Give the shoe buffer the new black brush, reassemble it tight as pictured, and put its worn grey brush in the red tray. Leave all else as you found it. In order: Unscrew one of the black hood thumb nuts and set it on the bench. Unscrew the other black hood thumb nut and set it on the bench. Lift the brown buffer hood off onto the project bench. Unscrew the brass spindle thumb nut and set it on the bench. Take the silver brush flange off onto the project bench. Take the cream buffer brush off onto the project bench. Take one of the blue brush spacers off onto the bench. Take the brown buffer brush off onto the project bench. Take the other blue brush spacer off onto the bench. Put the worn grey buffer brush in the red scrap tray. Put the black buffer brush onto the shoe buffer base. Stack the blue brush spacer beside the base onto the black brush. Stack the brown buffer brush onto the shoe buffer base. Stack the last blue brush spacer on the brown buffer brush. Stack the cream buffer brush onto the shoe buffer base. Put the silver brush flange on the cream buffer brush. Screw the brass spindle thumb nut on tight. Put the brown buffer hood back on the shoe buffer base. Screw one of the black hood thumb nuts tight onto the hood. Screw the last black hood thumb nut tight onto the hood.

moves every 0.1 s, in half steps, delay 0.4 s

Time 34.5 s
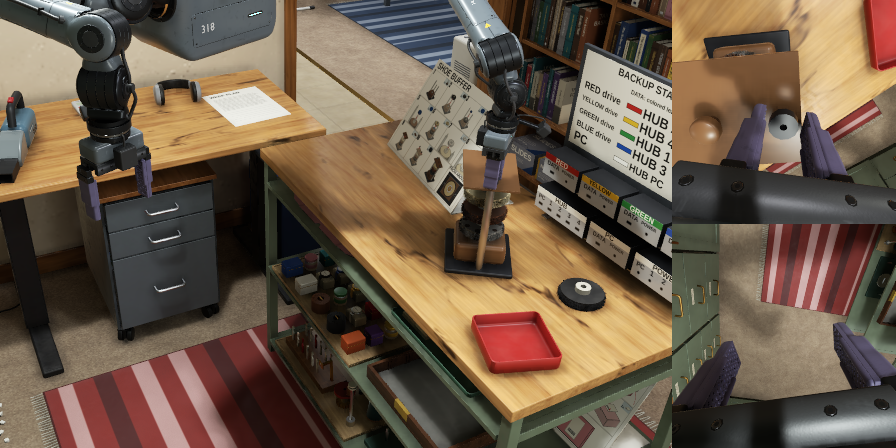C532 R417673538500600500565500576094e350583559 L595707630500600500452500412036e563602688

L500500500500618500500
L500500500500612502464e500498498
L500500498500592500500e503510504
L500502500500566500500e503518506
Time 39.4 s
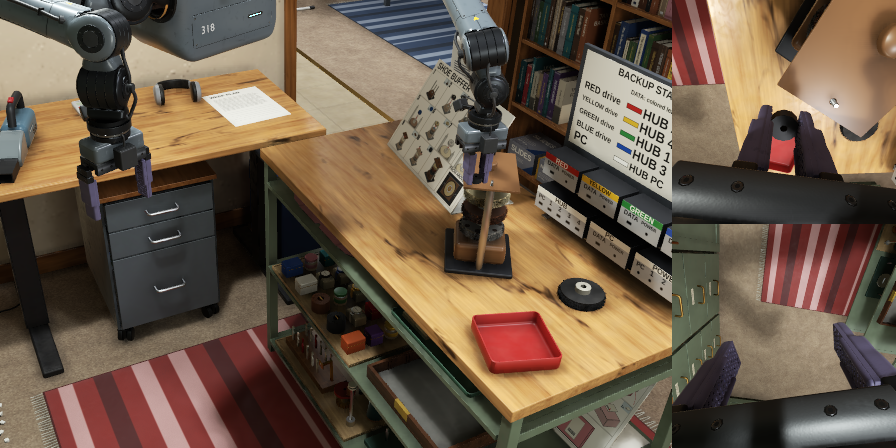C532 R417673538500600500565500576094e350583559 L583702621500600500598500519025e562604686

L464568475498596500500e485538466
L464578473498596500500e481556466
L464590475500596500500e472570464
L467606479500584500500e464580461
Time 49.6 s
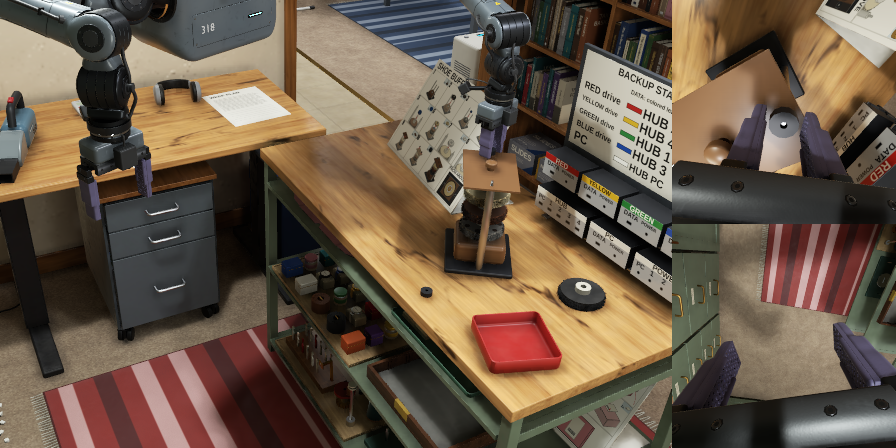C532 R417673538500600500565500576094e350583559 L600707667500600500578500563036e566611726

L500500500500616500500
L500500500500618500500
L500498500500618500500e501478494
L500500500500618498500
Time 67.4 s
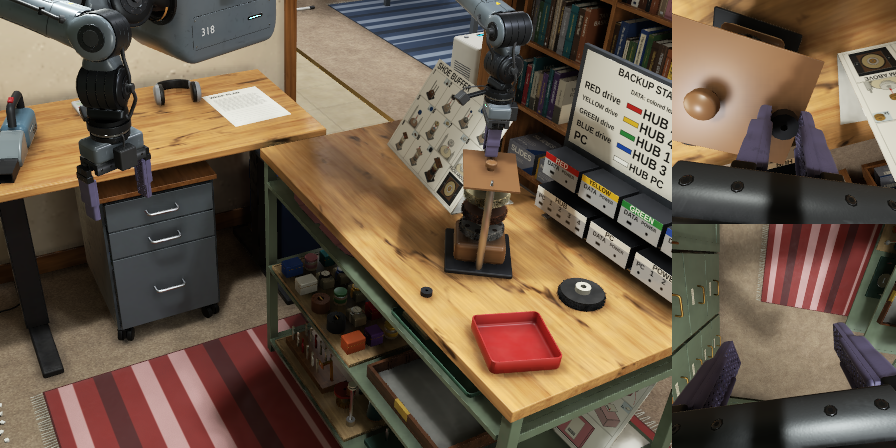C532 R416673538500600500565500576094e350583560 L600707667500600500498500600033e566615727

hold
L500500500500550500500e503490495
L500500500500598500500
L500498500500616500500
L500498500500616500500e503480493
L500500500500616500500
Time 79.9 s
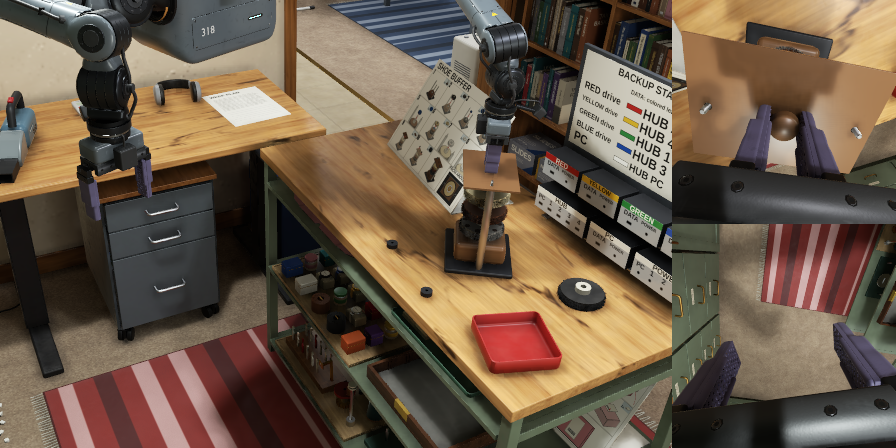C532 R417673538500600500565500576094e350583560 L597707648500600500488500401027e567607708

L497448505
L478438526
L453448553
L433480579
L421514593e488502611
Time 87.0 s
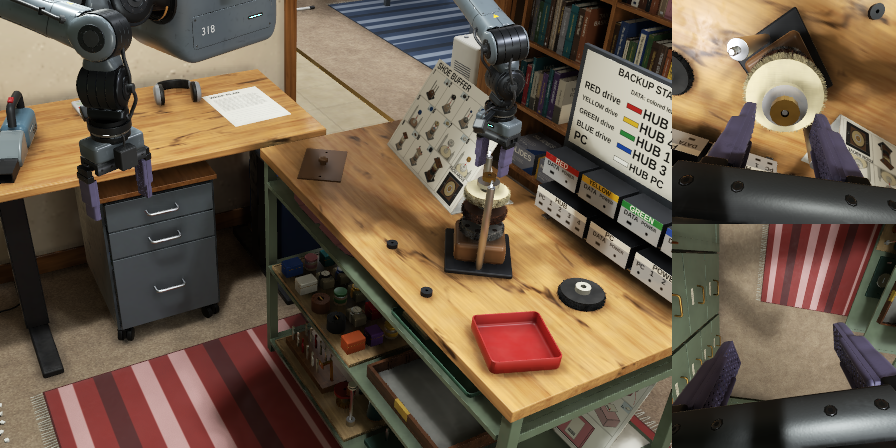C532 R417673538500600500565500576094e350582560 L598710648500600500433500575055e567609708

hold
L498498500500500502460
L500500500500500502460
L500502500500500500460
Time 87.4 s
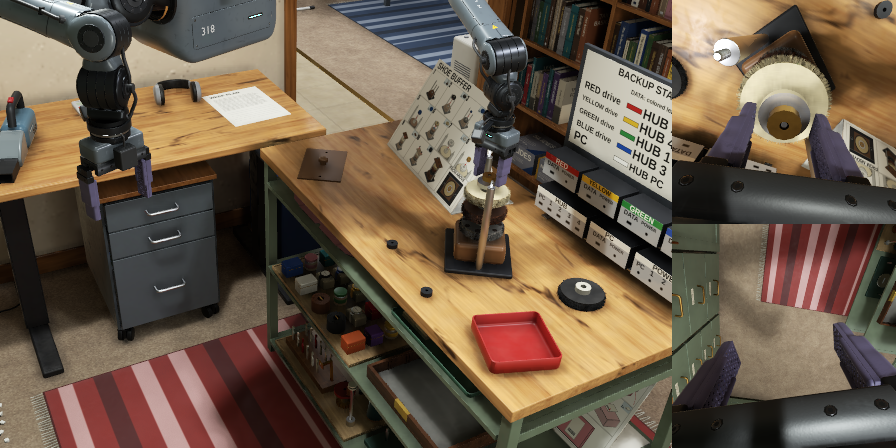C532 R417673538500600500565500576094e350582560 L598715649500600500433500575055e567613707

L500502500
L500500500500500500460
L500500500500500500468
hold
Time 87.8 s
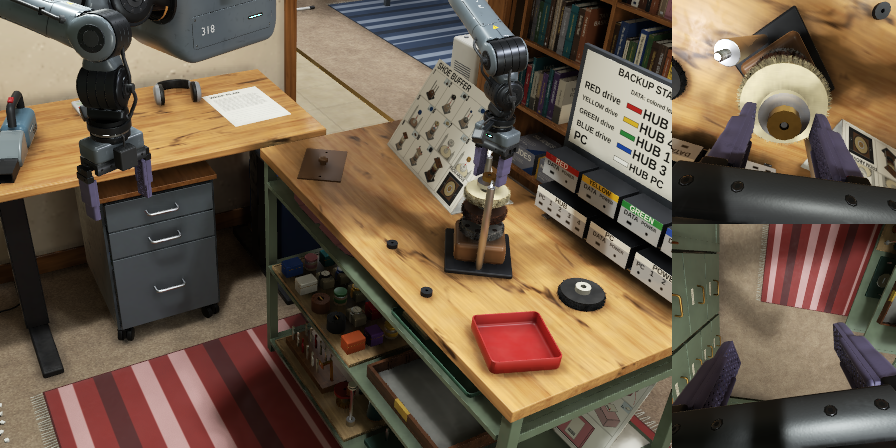C532 R417673538500600500565500576094e350583560 L598715649500600500433500575051e567613707

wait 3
L500500500500450500500
L500500500500400500500
L500500500500384500500
L500500500500384500500
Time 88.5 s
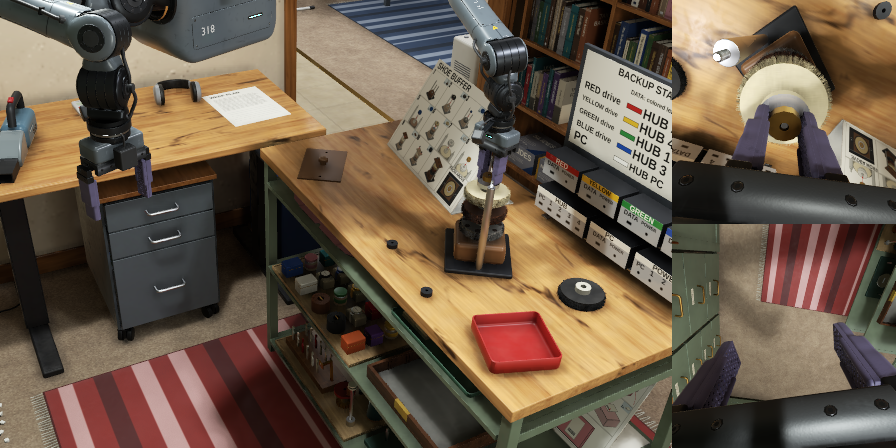C532 R417673538500600500565500576094e350582560 L598715649500600500433500575031e567613707

L500500500500382500500
L502500500500382500500
L502500500500382500500
L502500500500382500500
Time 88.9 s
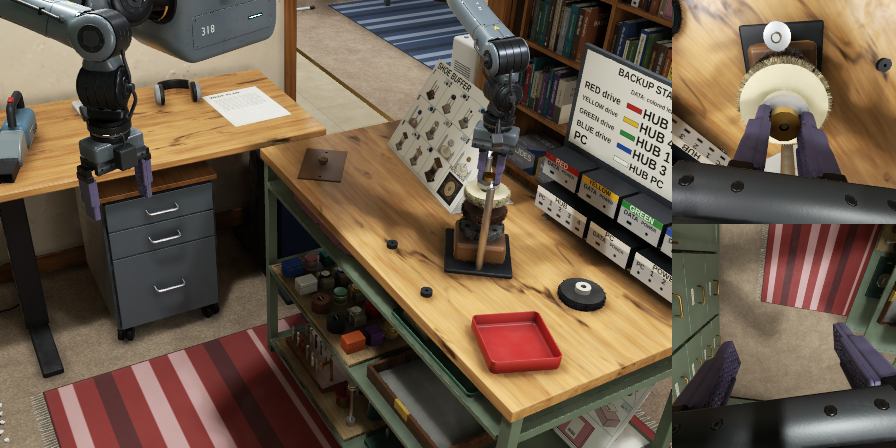C532 R417673538500600500565500576094e350583560 L597715648500600500403500525029e567616708

L502500500500382500500e498514502
L502500500500382500500e500500500
L502500502500382500500
L502500502500382500500e502498498
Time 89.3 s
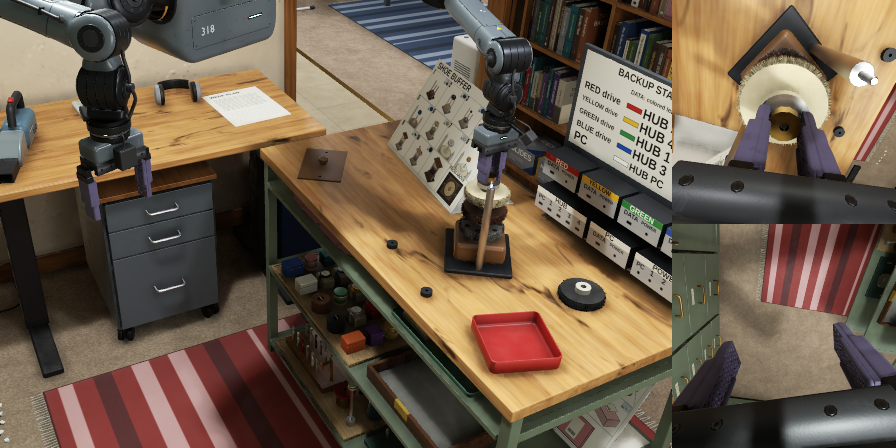C532 R416673538500600500565500576094e350582560 L597715648500600500420500440029e566621710

L502500502500382500500
L502500502500384500500e502494498
L502500502500382500500
L502500502500382500500e500498500
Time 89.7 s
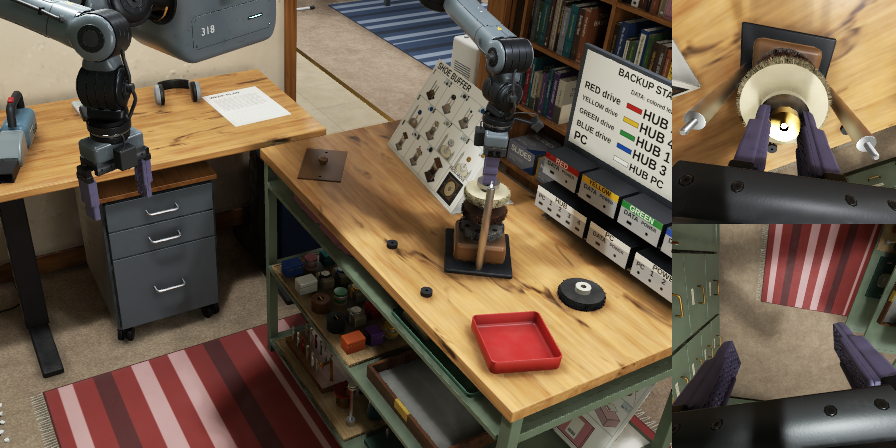C532 R416673538500600500565500576094e350583560 L597715648500600500498500400029e566623710

L502500502500382500500
L502500502500382500500e502496498
L502500502500382500500
L500500502500384500500e500496502
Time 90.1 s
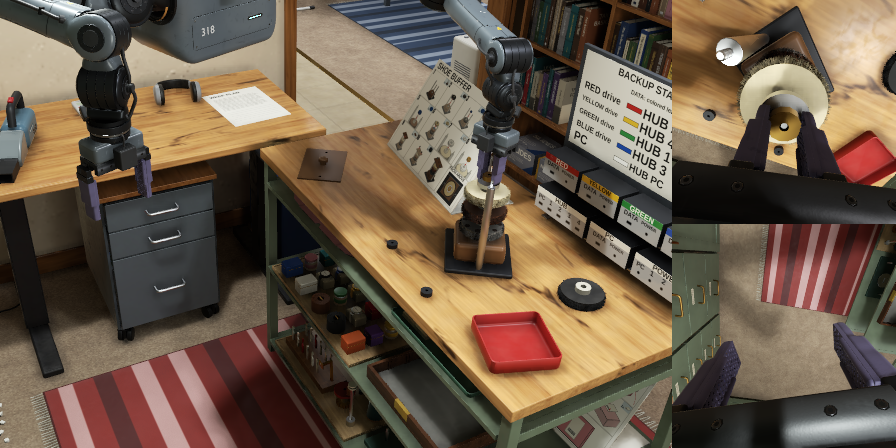C532 R416673538500600500565500576094e350583560 L597715648500600500577500436029e566623710

L500500502500382500500
L500500502500382500500e500498500
L500500502500382500500e500498500
L500500502500388500511
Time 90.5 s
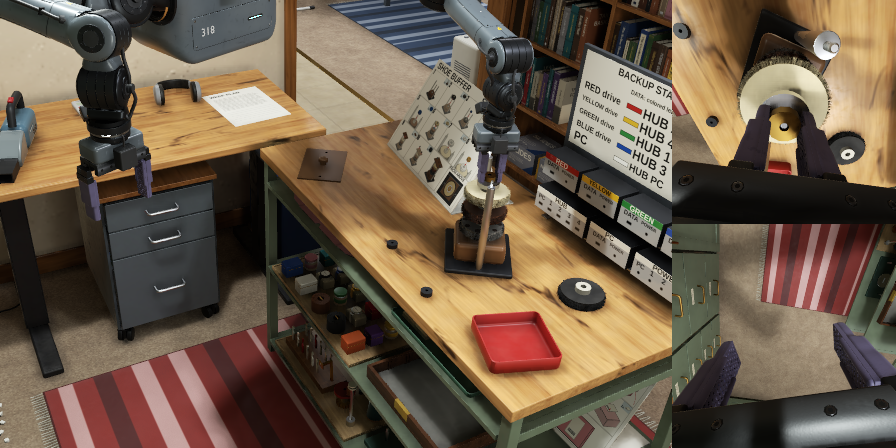C532 R417673538500600500565500576094e350583560 L597715648500600500598500520029e566623710

L500500502500408500500
L500500502500434500500
L500500502500466500500
L500498498498488500500
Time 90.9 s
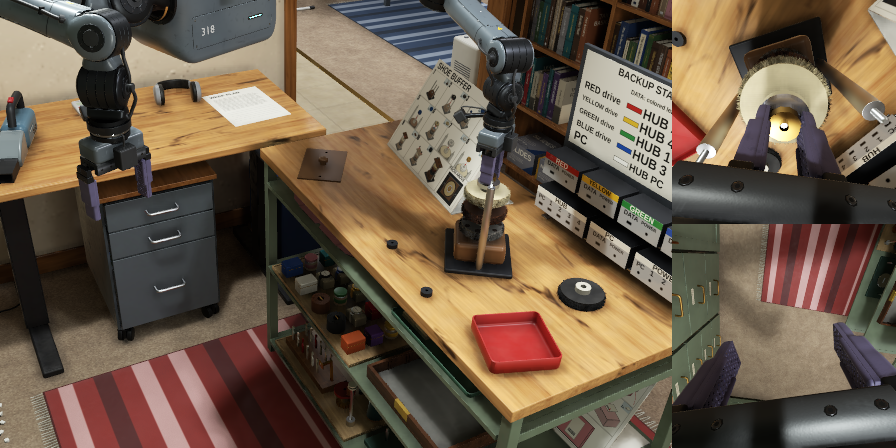C532 R417673538500600500565500576094e350583560 L597715648500600500545500589029e566623710

hold
L500500500
hold
hold
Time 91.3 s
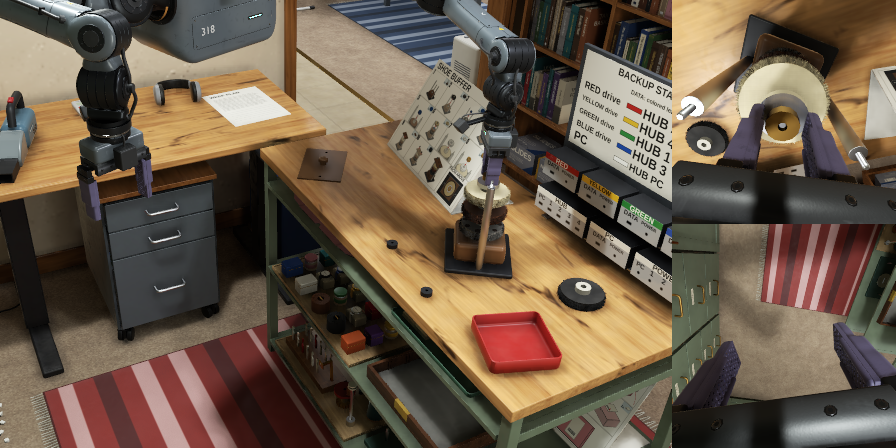C532 R417673538500600500565500576094e350583560 L598715649500600500495500600040e566625710

L500500500500550500500e503486495
L500500500500600500500
L500498500500616500500
L498500500500618500500
L500500500500618500500e501478496
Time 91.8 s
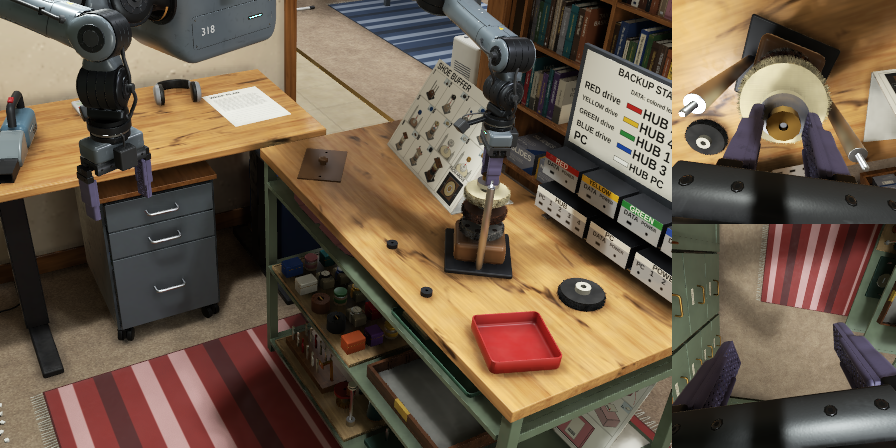C532 R417673538500600500565500576094e350583560 L598715649500600500499500600040e566625711

L500500500500618500500
L500500498500618500500
L500502500500618500500
L500500500500618498500e503476493
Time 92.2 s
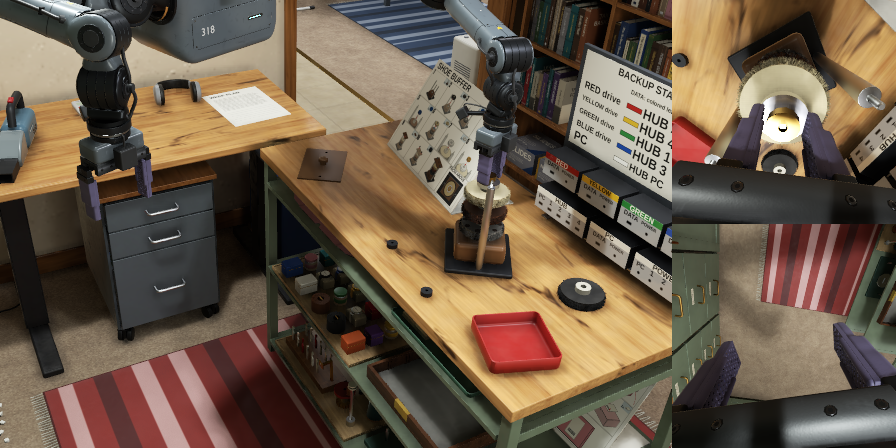C532 R417673538500600500565500576094e350583560 L597715649500600500577501564040e566621710

L500500500500616498500
L500498500500616500500
L500498500500618500500
L500500500500618500500e501476490
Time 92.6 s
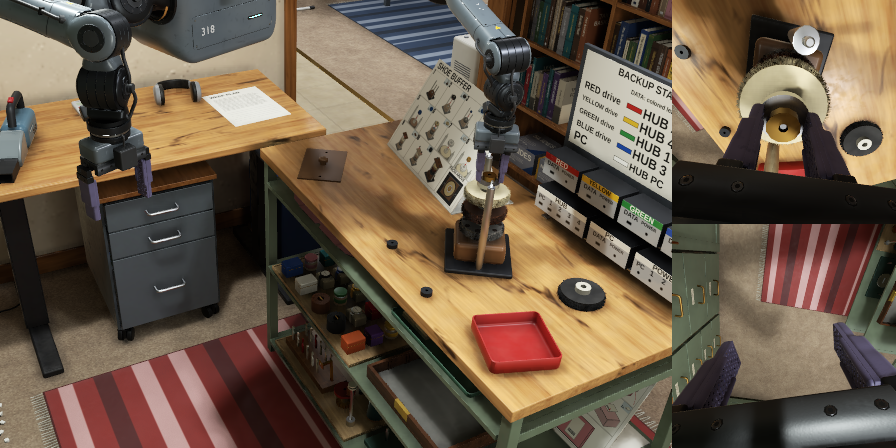C532 R417673538500600500565500576094e350583560 L598715649500600500598500479040e567617708

L500500500500618500500
L500500500500616500500
L500500502500616500500
L500500500500618500500
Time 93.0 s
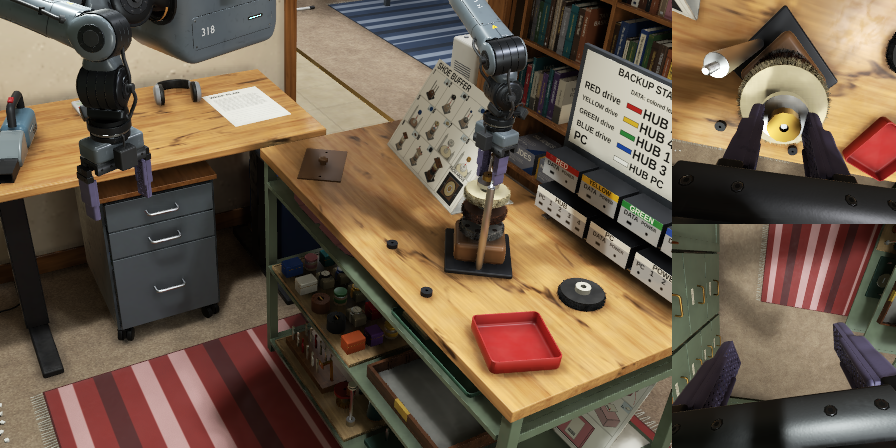C532 R417673538500600500565500576094e350583560 L597715649500600500545500411040e567612707

L500498498500618500500e502494500
L500500500500616500500e500504502
L500502502500616500500e503500504
L502500500500618500500e502500502
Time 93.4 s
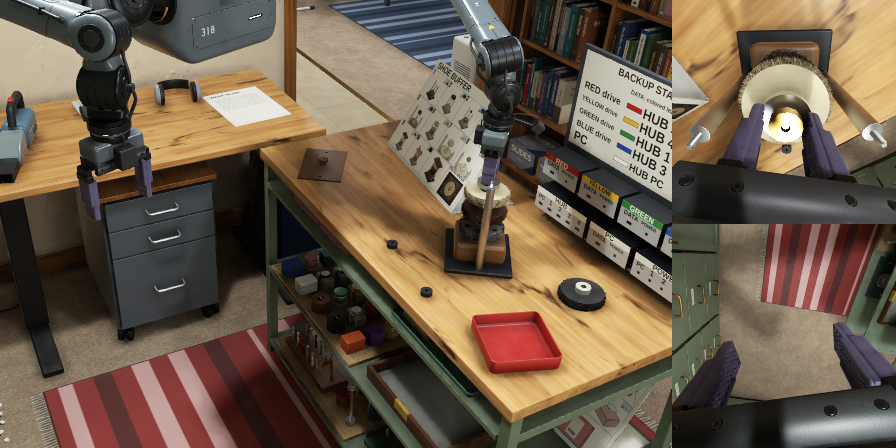C532 R417673538500600500565500576094e350583560 L597715649500600500458500409040e567607705

L502500500500618500500e502500502
L500500500500618500500e500500500
L500500500500612500460e500498500
L500500500500592500500
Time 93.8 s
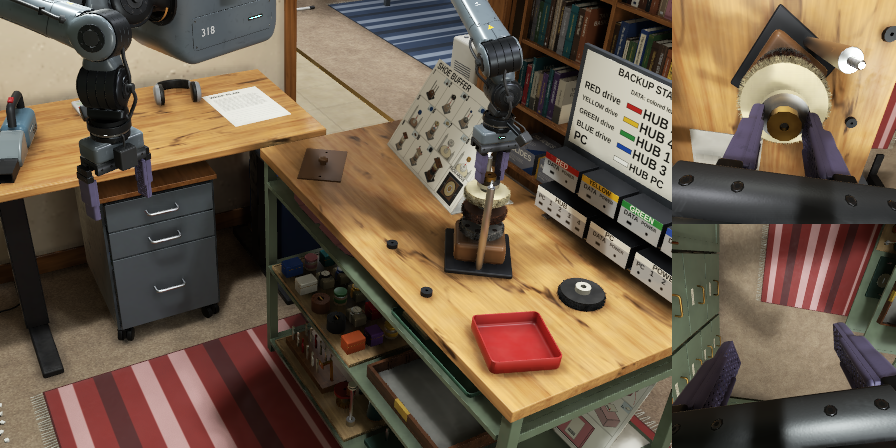C532 R417673538500600500565500576094e350583560 L597715649500600500403500476040e567607704

L500500500500566500500
L500498498500536500500
L498500500
hold
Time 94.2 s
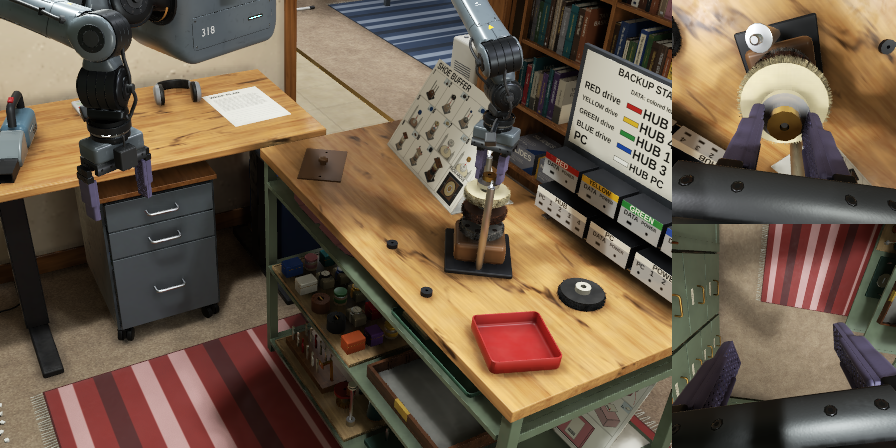C532 R417673538500600500565500576094e350583560 L598715649500600500418500557040e567607704

hold
hold
hold
L500500500500450502500
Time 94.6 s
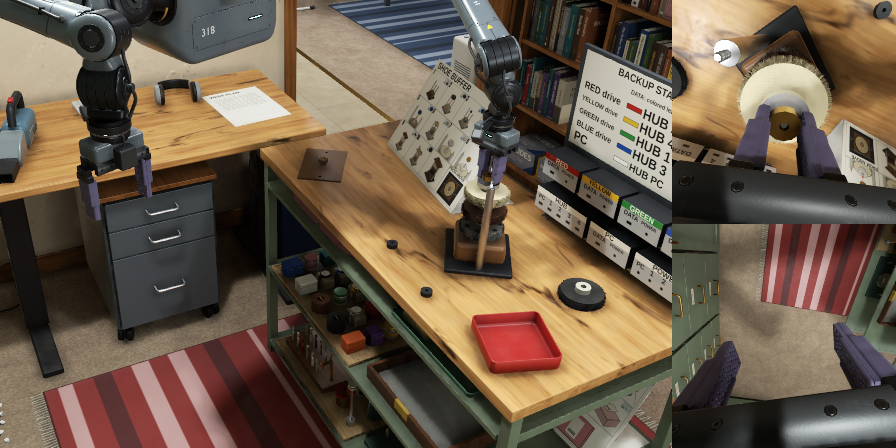C532 R417673538500600500565500576094e350583560 L598715648500600500433500575029e566605703

L500500500500400502500
L500500500500384500500
L500500500500384500500
L500500500500382500500
L500500500500382500500
L502500500500382500500
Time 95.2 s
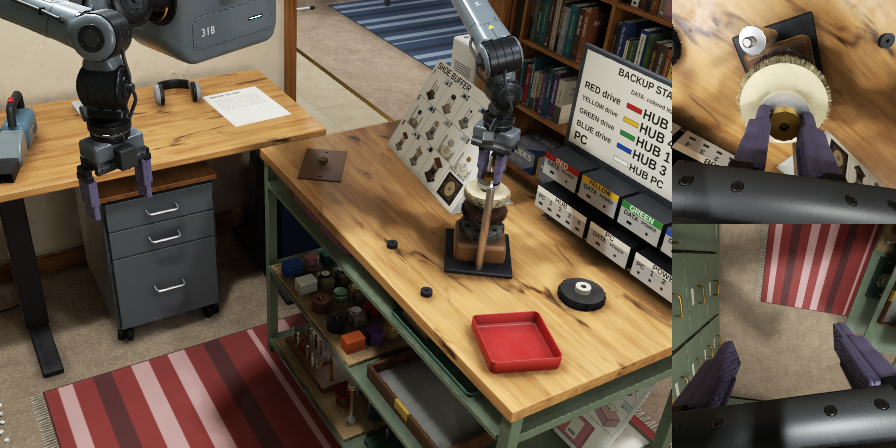C532 R417673538500600500565500576094e350583560 L597715649500600500411500545029e567607705

L502500500500382500500
L502500500500382500500
L502500500500384500500
L502500500500382500500e497514507
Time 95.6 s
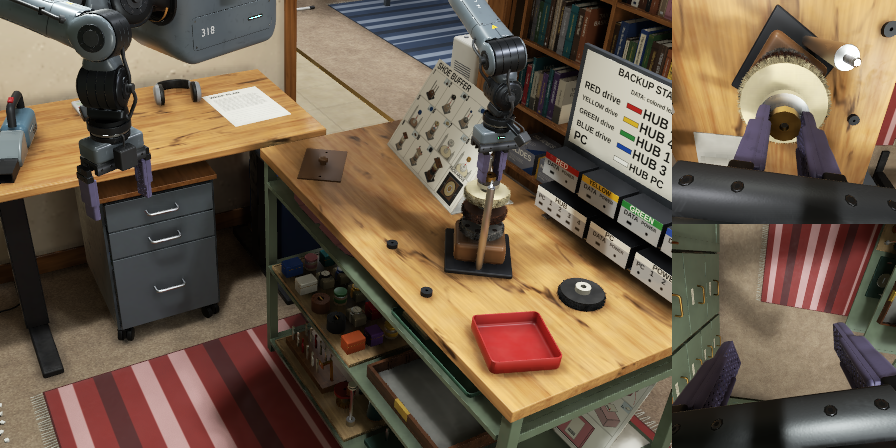C532 R416673538500600500565500576094e350583560 L597715649500600500409500459029e567613707

L502500502500382500500
L502500502500384500500
L502500502500384500500
L502500502500382500500e499506504
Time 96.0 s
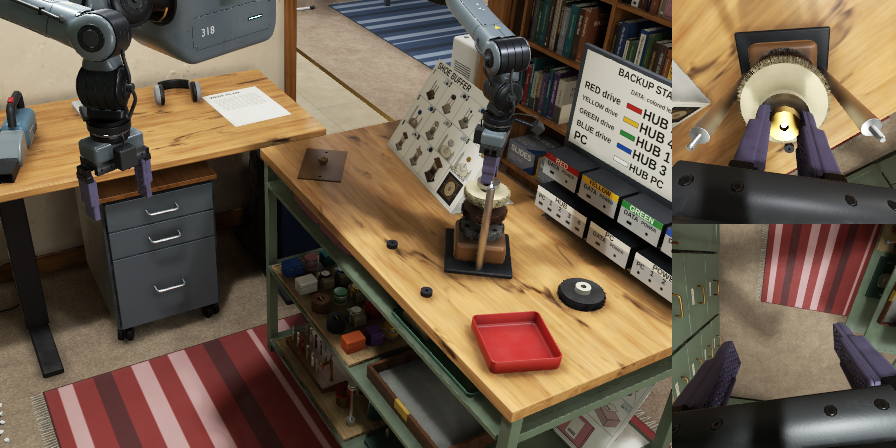C532 R416673538500600500565500576094e350583560 L597715648500600500475500403029e567618709

L502500502500382500500
L502500502500384500500e502496498
L503500504500382500500
L503500504500382500500e502494500
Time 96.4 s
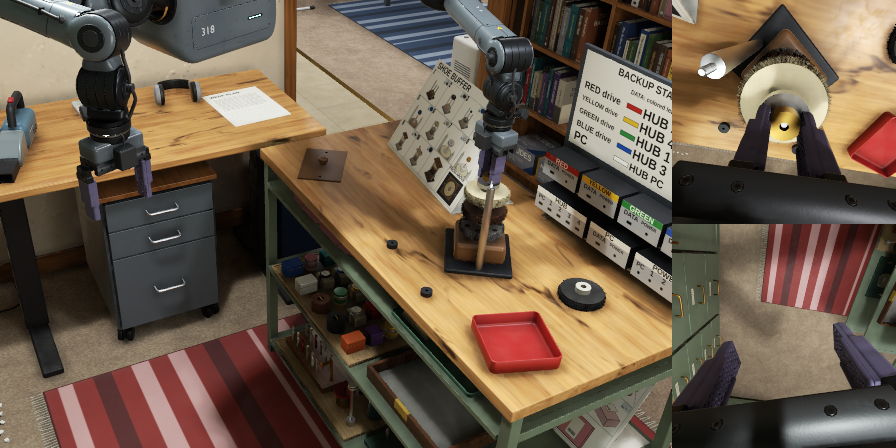C532 R416673538500600500565500576094e350583560 L597715648500600500560500420029e566622710

L501500504500382500500
L501500504500382500500e502496500
L500500502500382500500
L500500502500382500500
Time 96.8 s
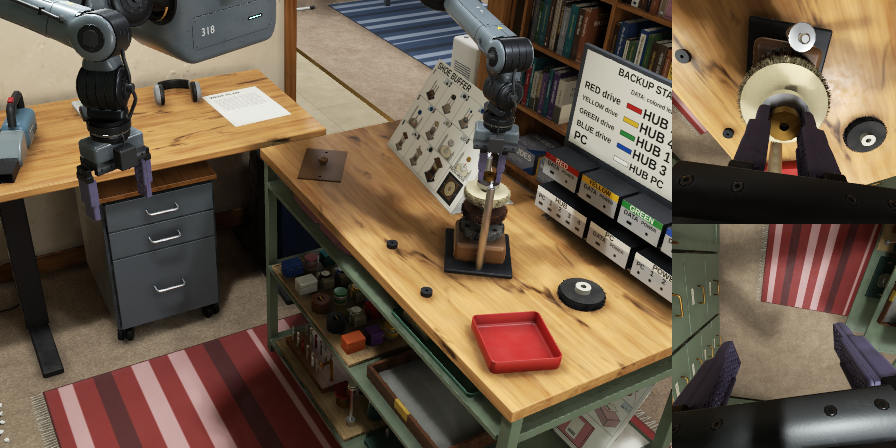C532 R416673538500600500565500576094e350583560 L597715648500600500600500497029e566622710

L500500502500388502511e497512505
L500500502500408502500
L500500502500434500500
L500500502500464500500
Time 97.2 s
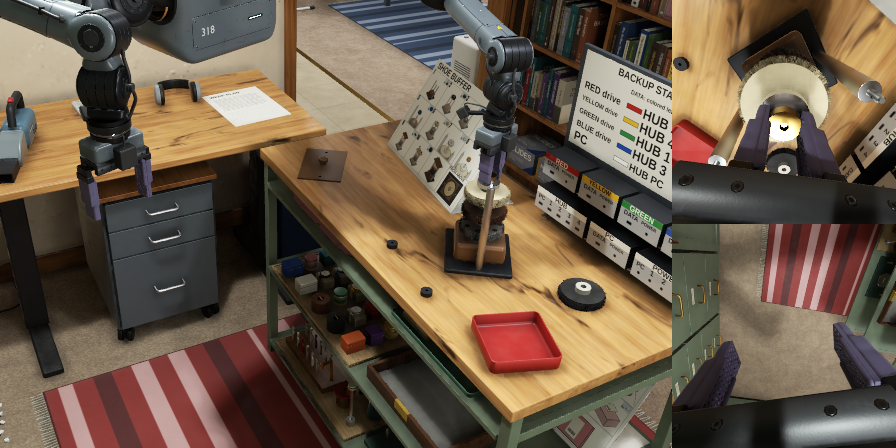C532 R417673538500600500565500576094e350583560 L598714648500600500564500577029e566622710

hold
hold
hold
hold
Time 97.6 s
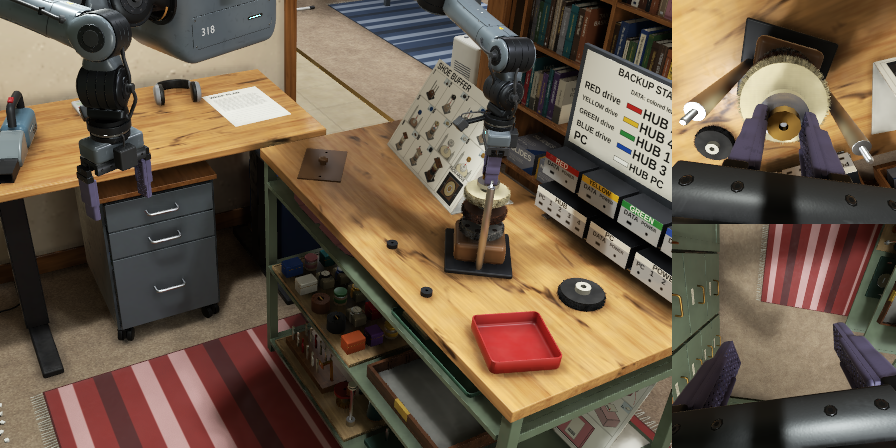C532 R417673538500600500565500576094e350583560 L598714649500600500499500600040e566625710

L500500500500550500500
L500500500500600500500
L500500500500616500500e503478495
L500500498500618500500
L500498498500618500500
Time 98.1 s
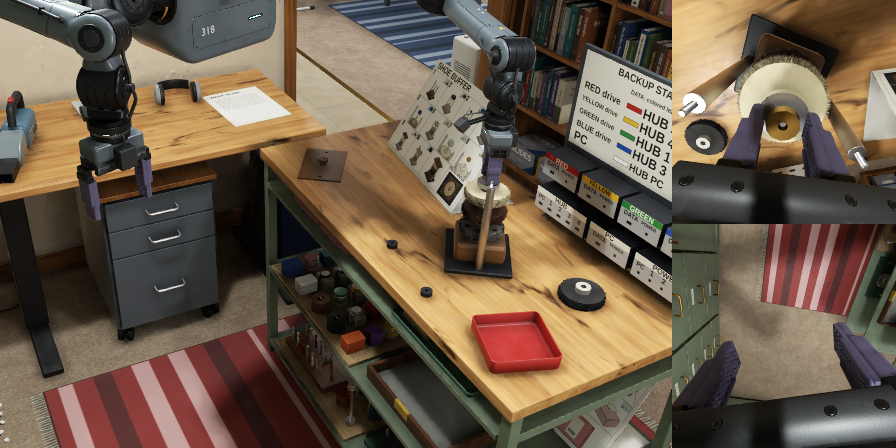C532 R417673538500600500565500576094e350583560 L598714649500600500494500600040e566625710

L498500500500618500500
L500500502500618500500e503478493
L500500500500616500500
L500500498500616500500
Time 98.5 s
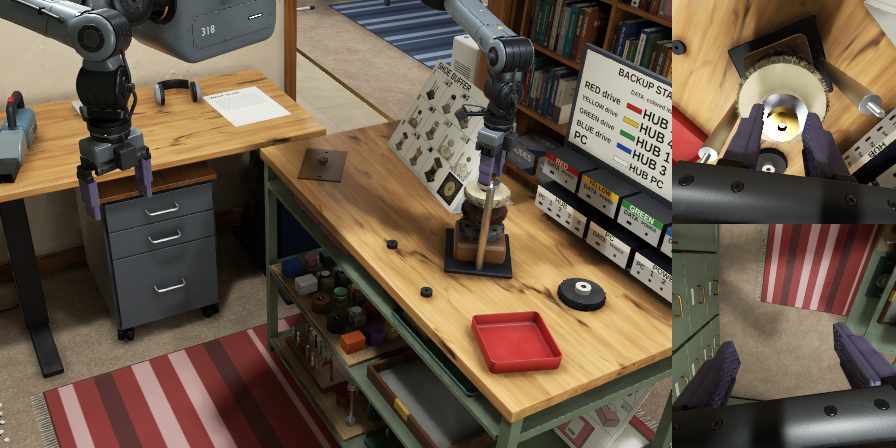C532 R417673538500600500565500576094e350583560 L598714649500600500569500572040e566621710

L498500500500618500500
L500498500498618500500e501474496
L502500502500616500500
L502500500500618498500
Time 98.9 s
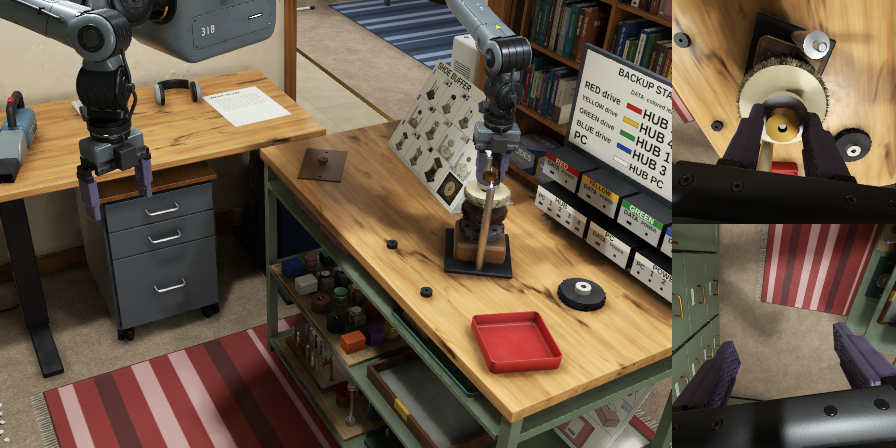C532 R417673538500600500565500576094e350583560 L598714648500600500600500491040e567617708

L498500498500618500500
L498500500500618500500
L500500500500616500500e501472490
L502500502500616500500e501480494
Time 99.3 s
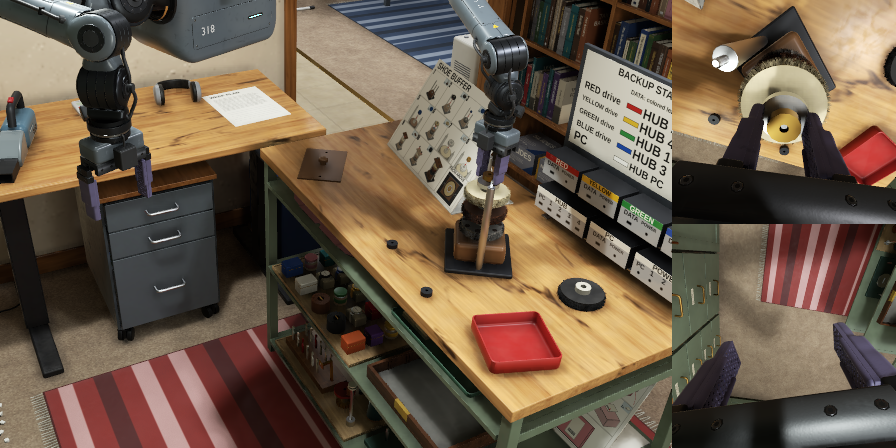C532 R417673538500600500565500576094e350583560 L598714649500600500555500416040e567612707

L502498500500618500500
L500500500500616500500e500496498
L500500498500618500500e500504500
L500502502500618500500
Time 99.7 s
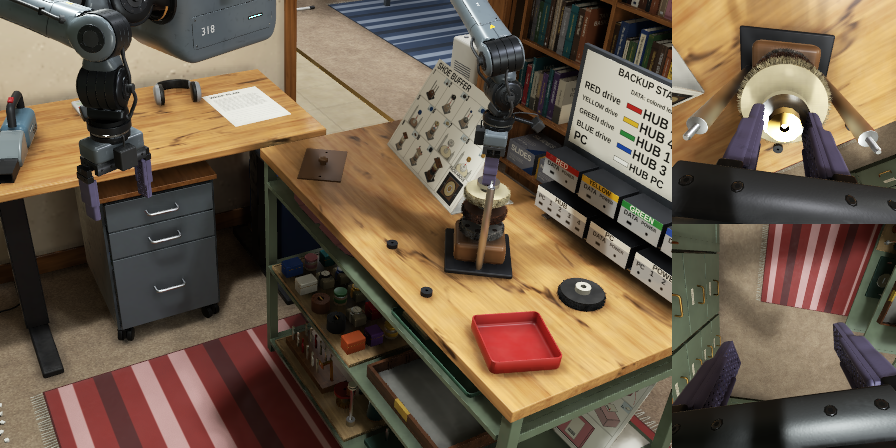C532 R417673538500600500565500576094e350583560 L597715649500600500469500405040e567608705

L500500500498612500460e501504506
L500498500500592500500e503512510
L500500502500566500500
L500500500500536500500
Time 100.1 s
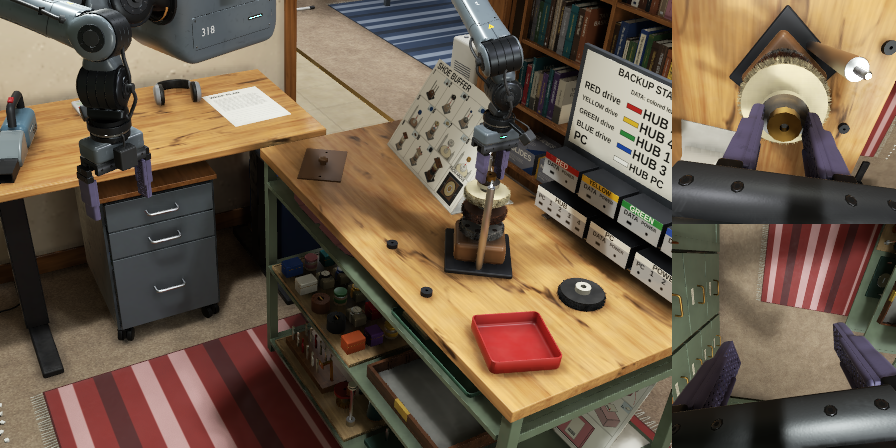C532 R417673538500600500565500576094e350583560 L597715648500600500406500466040e567606704

L500500500
hold
hold
hold
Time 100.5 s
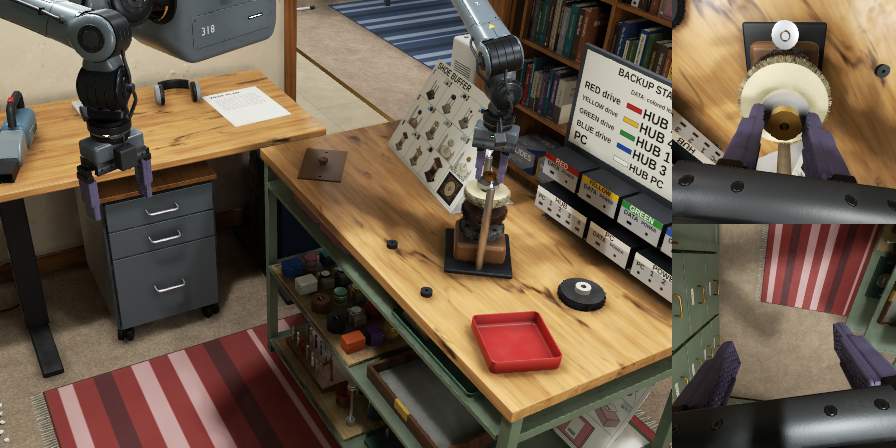C532 R417673538500600500565500576094e350583560 L597714649500600500406500534039e567607705

hold
L500500500500450500500
L500500500500400500500
L500500500500384500500
L502500500500382500500
L502500500500382500500
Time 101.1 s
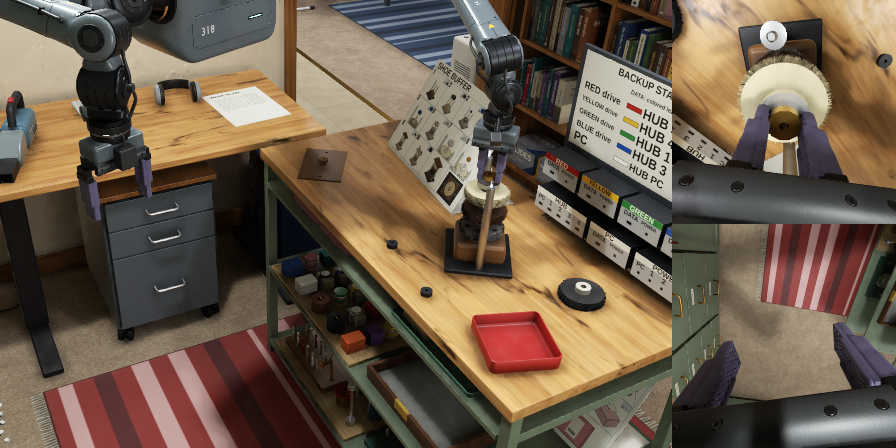C532 R417673538500600500565500576094e350583560 L597714649500600500408500539031e567607705

L502500500500382500500
L502500500500382500500
L502500500500382500500
L504500499500382500500
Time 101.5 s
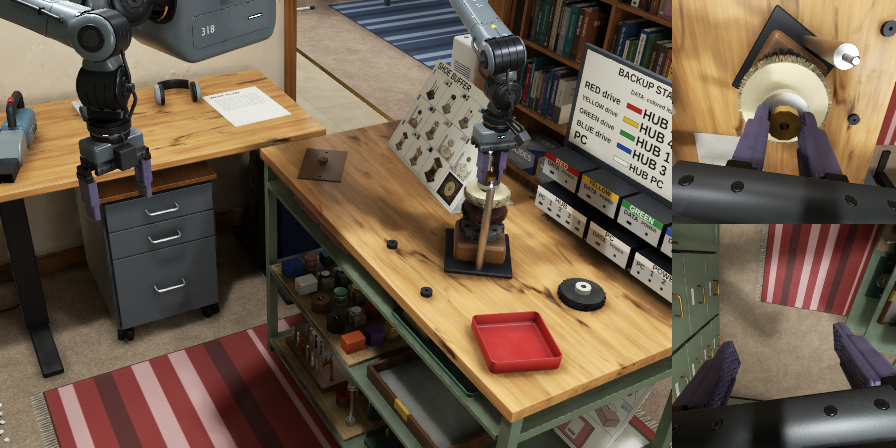C532 R416673538500600500565500576094e350583560 L597714649500600500409500459031e567612707

L504500501500382500500e499514504
L504500501500382500500e499500504
L504500501500382500500
L502500502500382500500e500498502
